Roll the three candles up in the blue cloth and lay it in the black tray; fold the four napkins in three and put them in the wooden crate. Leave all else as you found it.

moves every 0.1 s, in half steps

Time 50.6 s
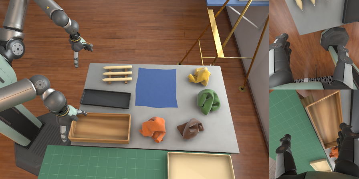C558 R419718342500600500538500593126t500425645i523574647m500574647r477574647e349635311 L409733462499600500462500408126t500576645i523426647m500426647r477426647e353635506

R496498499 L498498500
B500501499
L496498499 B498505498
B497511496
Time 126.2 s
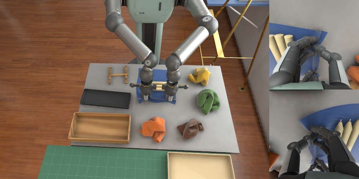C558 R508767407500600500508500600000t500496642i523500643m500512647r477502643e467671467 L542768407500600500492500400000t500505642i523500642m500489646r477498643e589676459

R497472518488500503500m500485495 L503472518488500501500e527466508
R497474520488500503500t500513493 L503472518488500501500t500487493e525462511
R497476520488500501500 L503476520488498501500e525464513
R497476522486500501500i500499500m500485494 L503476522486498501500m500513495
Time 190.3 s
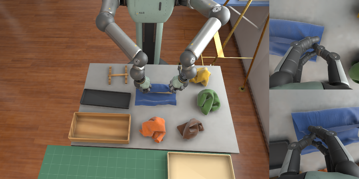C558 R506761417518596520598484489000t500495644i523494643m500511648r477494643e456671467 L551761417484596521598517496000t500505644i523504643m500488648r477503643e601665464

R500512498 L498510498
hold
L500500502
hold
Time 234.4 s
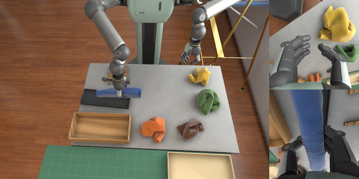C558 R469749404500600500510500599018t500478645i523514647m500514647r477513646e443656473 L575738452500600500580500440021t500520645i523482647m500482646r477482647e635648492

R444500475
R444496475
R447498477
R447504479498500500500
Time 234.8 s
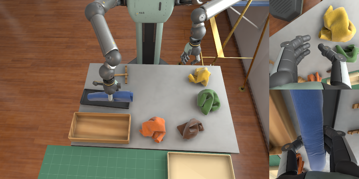C558 R457749398500600500511500599018t500478645i523514647m500514647r477513646e443659472 L575738452500600500580500440021t500520645i523482647m500482646r477482647e635648492

R449510485e497530490
R453514491
R466514496
R474510500
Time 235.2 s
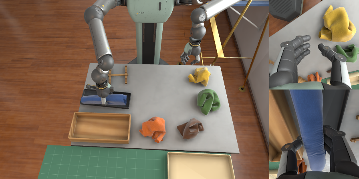C558 R448753395500600500511500599018t500478645i523514647m500514647r477513646e442664470 L575738452500600501580500440021t500520645i523482647m500482646r477482647e635648492

R486504503
hold
hold
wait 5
R498500504
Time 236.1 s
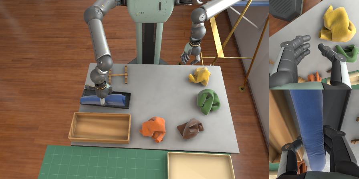C558 R447753395500600500511500599018t500478645i523514647m500514647r477513646e441664470 L575738452500600500580500440021t500520645i523482647m500482646r477482647e635648492

R496502502
R494506502
R494508500
R492510500
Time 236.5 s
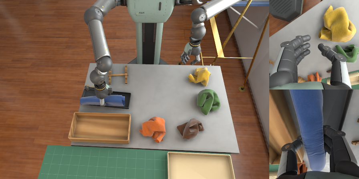C558 R447755395500600500511500599018t500478645i523514647m500514647r477513646e441666470 L575738452500600500580500440021t500520645i523482647m500482646r477482647e635648492

R492512500
R492514500
R494514502
R498514506e502524494
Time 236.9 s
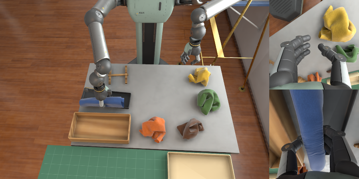C558 R445758394500600500511500599018t500478645i523514647m500514647r477513646e441668469 L575738452500600500580500440021t500520645i523482647m500482646r477482647e635648492

R498514508
R499514510
R501510512
R501510516
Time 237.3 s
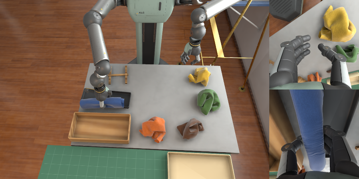C558 R445761395499600499511501599018t500478645i523514647m500514647r477513646e438670470 L575738452500600500580500440021t500520645i523482647m500482646r477482647e635648492

R501506518
R501504520
R499502520
R501502520
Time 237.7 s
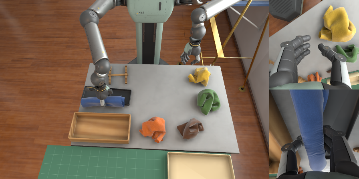C558 R445763398499600499511501599018t500478645i523514647m500513647r477513646e434669471 L575738452500600501580500440021t500520645i523482647m500482646r477482647e635648492

R501502520
R501504522
R501504520
R501504520
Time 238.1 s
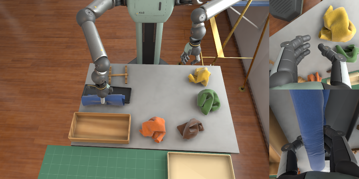C558 R446764403500600499511501599018t500478645i523514647m500513647r477513646e429669473 L575738452500600501580500440021t500520645i523482647m500482646r477482647e635648492

R499502518
R499504518
R501504518
R501504514
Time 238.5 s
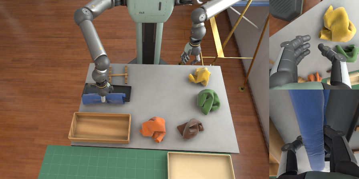C558 R446765406499600499511501599019t500477645i523514647m500513647r477513646e426668475 L575738452500600500580500440021t500520645i523482647m500482646r477482647e635648492

R501504510
R500504508
R498502506502500500500
R498502504
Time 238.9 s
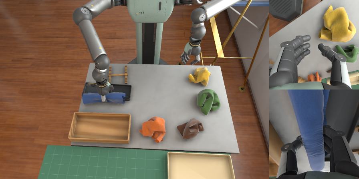C558 R446766407500600499511501599019t500477645i523514647m500513647r477513646e425668475 L575738452500600500580500440021t500520645i523482647m500482646r477482647e635648492

hold
hold
hold
R500504504
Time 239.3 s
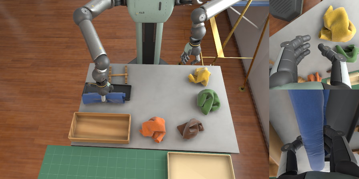C558 R446766407500600500511500599019t500477645i523514647m500513647r477513646e425668475 L575738452500600500580500440021t500520645i523482647m500482646r477482647e635648492

R500508504
R498510502
R500498502500500500500
R500498504
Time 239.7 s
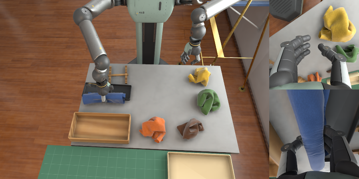C558 R446766407500600499511501599020t500477645i523514647m500514647r477514647e425668475 L575738452500600500580500440021t500520645i523482647m500482646r477482647e635648492

hold
hold
hold
hold
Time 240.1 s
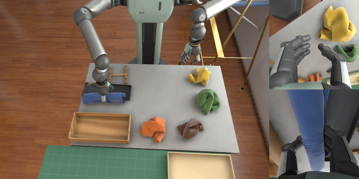C558 R446766407500600499511501599019t500477645i523514647m500514647r477514646e425668475 L575738452500600500580500440021t500520645i523482647m500482646r477482647e635648492

hold
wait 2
R498498502
R498500496
R499500488
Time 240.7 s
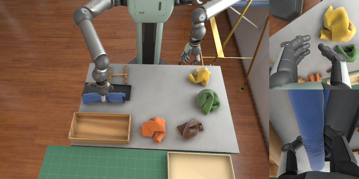C558 R446766406500600500511501599019t500477645i523514647m500514647r477514646e425668475 L575738452500600500580500440021t500520645i523482647m500482646r477482647e635648492

R499500486
R499500484
R497500486
R499500486
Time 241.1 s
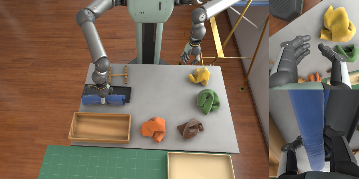C558 R446766403500600500511500599019t500477645i523514647m500514647r477514646e429670473 L575738452500600500580500440021t500520645i523482647m500482646r477482647e635648492

R497500486500500500500
R497500486
R499500486
R499500486
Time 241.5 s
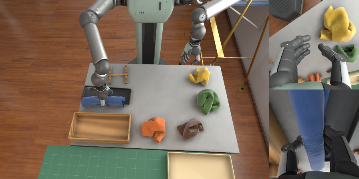C558 R445766400500600500511500599019t500477645i523514647m500514647r477514646e433671471 L575738452500600500580500440021t500520645i523482647m500482646r477482647e635648492

R499500486
R497500486
R499500486
R497500486
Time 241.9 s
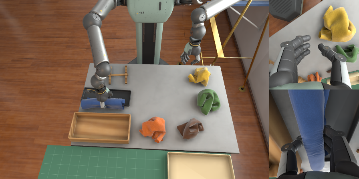C558 R445766397500600500511500599019t500477645i523514647m500514647r477514646e438673469 L575738452500600500580500440021t500520645i523482647m500482646r477482647e635648492

R499500486
R499500488
R500500496
hold
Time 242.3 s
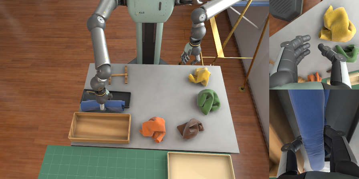C558 R445766393500600500511500599019t500477645i523514647m500514647r477514647e442675468 L575738452500600500580500440021t500520645i523482647m500482646r477482647e635648492

hold
hold
L492500494500504502500
L481502485498510504500
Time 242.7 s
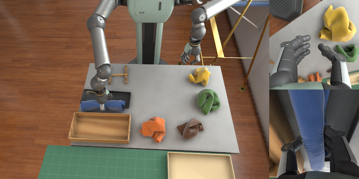C558 R445766393499600500511500599019t500477645i523514647m500514647r477514647e442675468 L575738452499600500579501439021t500520645i523482647m500482646r477482647e635648491

L471504476496518506500
L464504468496522508500
L458506462497526510500
L453506457497528512500
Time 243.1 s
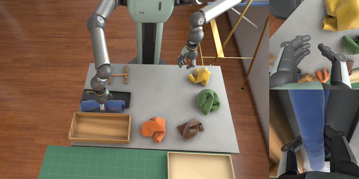C558 R445766393500600500511500599019t500477645i523514647m500514647r477514647e442675468 L567739445493600499568504427021t500520645i523482647m500482646r477482647e631649487

L451506455497530512500
L451506455495530512500
L451506457495530512500e466504472
L451506457497528512500
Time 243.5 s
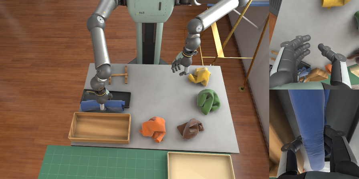C558 R445766393499600500511500599019t500477645i523514647m500514647r477514647e442675468 L556741435484599499550508414021t500520645i523482647m500482646r477482647e624651481

L451508455497528512500
L449512455495528512500t500501500i500499500m500499500r500498500
L447514455495528512500
L445516455493524514500t500502500i500498500m500498500r500498500
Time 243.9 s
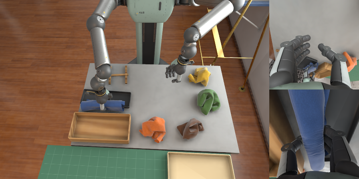C558 R445766393499600500511500599019t500477645i523514647m500514647r477514647e442675468 L545744425475597502529509405022t500520645i523481647m500481646r477481647e616653474

L441518455493520514500t500503500i500496500m500497500r500497500
L439520456493518514500t500502500i500498500m500499500r500498500
L437522456493518514500t500505500i500496500m500496500r500496500
L437524456491518515500t500502500i500499500m500498500r500498500
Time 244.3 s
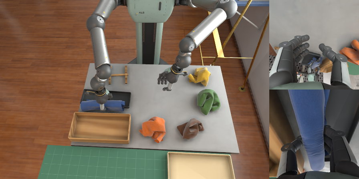C558 R445766393500600500511500599019t500477645i523514647m500514647r477514647e442675468 L531748414465594502514507401027t500523645i523478647m500479646r477478647e607659468

L437526456491518515500t500505500i500496500m500495500r500496500
L437526456493518514500t500502500i500498500m500499500r500499500
L441524457493516514500t500504500i500495500m500496500r500496500
L450520463493514512500t500501500i500498500m500499500r500498500
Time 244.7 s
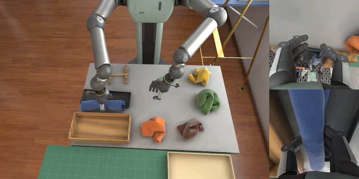C558 R445766393500600500511500599019t500477645i523514647m500514647r477514647e442675468 L517754404455589503500503400034t500527645i523475647m500475646r477475647e596667462

L462514472495510510500t500504500i500496500m500495500r500495500
L473510482496508506500t500505500i500496500m500495500r500495500
L485504491496504504500m500496500
hold
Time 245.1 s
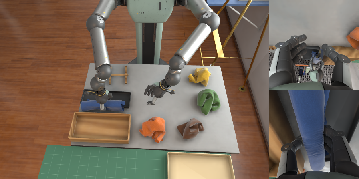C558 R445766393500600500511500599019t500477645i523514647m500514647r477514647e442675468 L511757400450587503494500400043t500531645i523471647m500470647r477470647e590671460

hold
hold
hold
hold
hold
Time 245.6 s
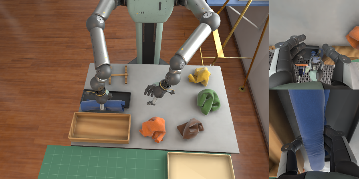C558 R445766393500600500511500599019t500477645i523514647m500514647r477514647e442675468 L511757400450587502494500400045t500532645i523470647m500470647r477469647e590671460

R500496504 L508494508502498496500
R500492502 L521488513504494494500
R500488500 L531482520503490490500e510474507
R502484500 L541478524505488488500
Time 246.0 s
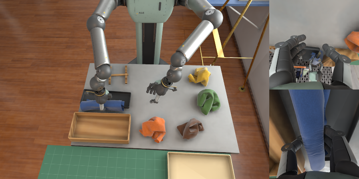C558 R445765393500600500511500599018t500478645i523514647m500514647r477513646e443675468 L516754402455589502499502400045t500532645i523470647m500470647r477469647e593667462

R502480500 L548474527507486486500
R500478500 L554474531507484484500
R500476502 L558474535507482482500
R498476506 L562476536507478482500
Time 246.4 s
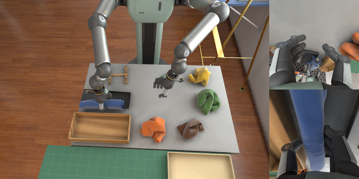C558 R445761392500600500511500599018t500478645i523514647m500514647r477513646e445673468 L526750408465594502511506401045t500532645i523470647m500470647r477469647e599660465

R500472508 L564480538507474484500
R500470508 L567482542507470486500
R502470508 L567484542507470486500e535478522
R500472508 L565482540507472486500
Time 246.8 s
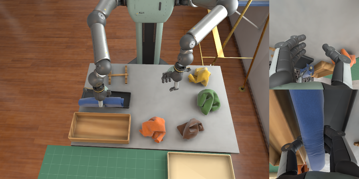C558 R445754392500600500511500599018t500478645i523514647m500514647r477513646e444670468 L543745417477597500535508407045t500532645i523470647m500470647r477469647e609655470

R498472508 L560484536507474486500
R498476508 L554486533505476488500
R500480508 L542490528506482492500
R500486508 L529492520504488494500
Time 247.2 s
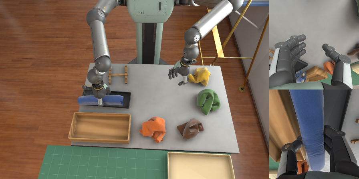C558 R445750393500600500511500599018t500478645i523514647m500514647r477513646e444667469 L554743423485599501550509414045t500532645i523470647m500470647r477469647e615652475

R500492506 L515494511502492496500
hold
hold
hold
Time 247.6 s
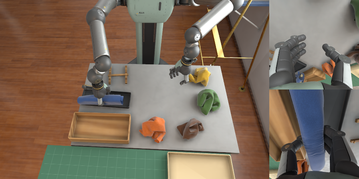C558 R445750393500600500511500599018t500478645i523514647m500514647r477513646e444666469 L555743423486599501552508415045t500532645i523470647m500470647r477469647e616651475

hold
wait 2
R500498506
hold
hold
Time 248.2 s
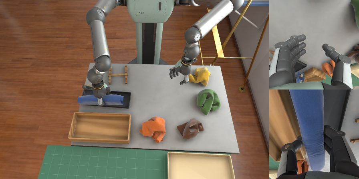C558 R445750393500600500511500599018t500478645i523514647m500514647r477513646e444666469 L555743423486599501552508415045t500532645i523470647m500470647r477469647e616651475

hold
hold
R509496510 L504498506500496498500
R521496515 L511498509502492498500
R533494522 L515498515502486498500
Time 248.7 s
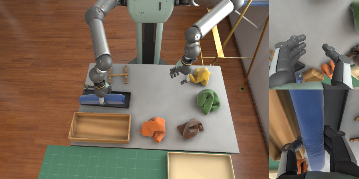C558 R447750394500600500511500599018t500478645i523514647m500514647r477513646e442665470 L556743424487599501555508417045t500532645i523470647m500470647r477469647e616651476

R546492525 L519500519500482496500
R552492529 L523498521500478494500
R558494531 L525498523502476494500
R560494531 L525498523502474494500
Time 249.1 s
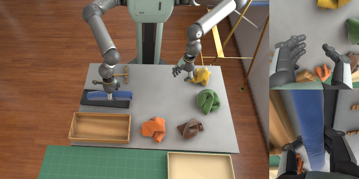C558 R460749400500600500511500599018t500478645i523514647m500514647r477513646e440662472 L561743429491600500569506428045t500532645i523470647m500470647r477469647e620652478

R560492531 L525500523502474494500e511496509
R558492531 L525498523502476494500
R558492531e514488501 L525498523502476494500
R558494531e522482501 L523498521502476494500
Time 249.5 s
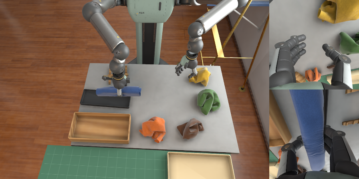C558 R473748406500600500511500599018t500478645i523514647m500514647r477513646e440659472 L567743433496600500582503443045t500532645i523470647m500470647r477469647e624651481

R560494531e524486499 L523498521502474494500
R558494529e522494497 L523498521502474496500
R558496529 L521496519500476496500i500501500r500501500
R558496531 L517494517500482496500t500499500m500501500
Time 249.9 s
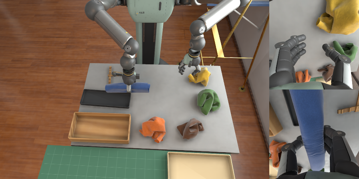C558 R486747412500600500511500599018t500478645i523514647m500514647r477513646e444656472 L572742437499600500591501458045t500532645i523470647m500470647r477470647e627651483

R560498531 L515494517500486496500t500498500i500502500m500502500r500503500e502492508
R558498531e532498496 L515494515500490498500t500497500m500501500e505490510
R558500531500498500500e536488500 L513492515500492500500t500493499i500504499m500504499r500504499
R558500529e536488500 L513492515502492500500t500498500i500502500m500502500r500502500
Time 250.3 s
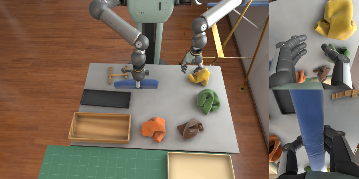C558 R499747418500600500510500599018t500478645i523514647m500514647r477513646e449655472 L575741439500600500594500466038t500528645i523473646m500472646r477473647e629650486

R560500528500498498500e536498496 L511492513500490500500t500496499i500503499m500502499r500503499
R558500529 L509492512500490500500t500499500i500501500m500500501r500501500
R558502531 L509490512500492500500t500498500i500502500m500503500r500502500
R558500529500498500500 L509490514500492500500t500497500m500501500r500502500
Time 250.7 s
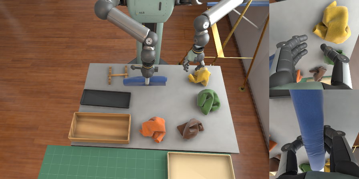C558 R512748424500600500509500600018t500478645i523514647m500514647r477513646e456655471 L578740442500600500596500472035t500527644i523475646m500474646r477475646e632650488

R560500529 L509490514500492500500t500500501i500501500m500501500r500501500e503490510
R558500529 L511490511500492500500t500498500i500502500m500503500r500502500
R554502527 L509490512500492500500t500497500m500502500
R545506523500498500500 L507492510500492500500t500499500i500501500m500501500r500501500
